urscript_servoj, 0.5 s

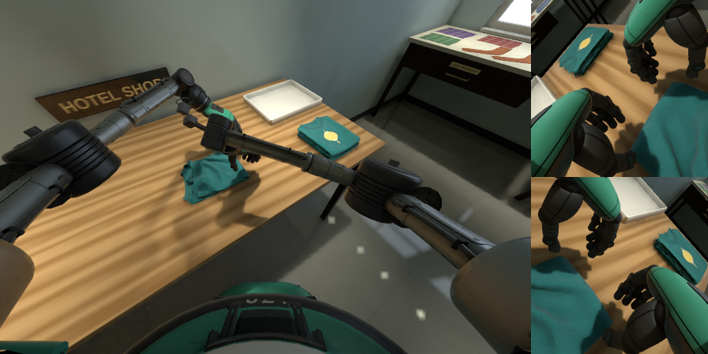R joints 64 3 -75 83 23 -100 100, 505 82 883, 0 11 -99, 86 -51 -6, 42, tips 15 18 124, 21 75 125, 4 75 126, -13 76 122, -28 77 110. L joints 76 22 -68 41 102 -77 -70, 607 142 884, -9 4 -100, -12 99 5, 41, tips 15 -19 124, 21 -75 125, 4 -75 125, -13 -76 122, -27 -78 109. Torso joints 277. Base. Head 0 48. Camera 117 0 1322, 60 0 -80, 0 -100 0
servoj([1.1206, 0.0442, -1.3024, 1.4421, 0.3986, -1.7507, 1.7500]) # right
rq_move(144) # right
set_thumb([0.015, 0.018, 0.124]) # right
set_index([0.021, 0.075, 0.125]) # right
set_middle([0.004, 0.075, 0.126]) # right
set_ring([-0.013, 0.076, 0.122]) # right
set_little([-0.028, 0.077, 0.110]) # right
servoj([1.3319, 0.3853, -1.1889, 0.7143, 1.7750, -1.3517, -1.2264]) # left
rq_move(145) # left
set_thumb([0.015, -0.019, 0.124]) # left
set_index([0.021, -0.075, 0.125]) # left
set_middle([0.004, -0.075, 0.125]) # left
set_ring([-0.013, -0.076, 0.122]) # left
set_little([-0.027, -0.078, 0.109]) # left
set_torso([0.277])
set_base([0.000, 0.000, 0.0000])
set_head([0.0005, 0.8388])

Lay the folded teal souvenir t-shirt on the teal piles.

servoj([1.0955, 0.0398, -1.3192, 1.4059, 0.3760, -1.7067, 1.7539]) # right
set_ring([-0.013, 0.075, 0.122]) # right
set_little([-0.027, 0.077, 0.110]) # right
servoj([1.3033, 0.3644, -1.1838, 0.6732, 1.7672, -1.3297, -1.2644]) # left
rq_move(144) # left
set_thumb([0.015, -0.018, 0.124]) # left
set_index([0.021, -0.074, 0.125]) # left
set_middle([0.004, -0.074, 0.125]) # left
set_little([-0.027, -0.077, 0.109]) # left
set_base([0.000, 0.000, -0.0001])
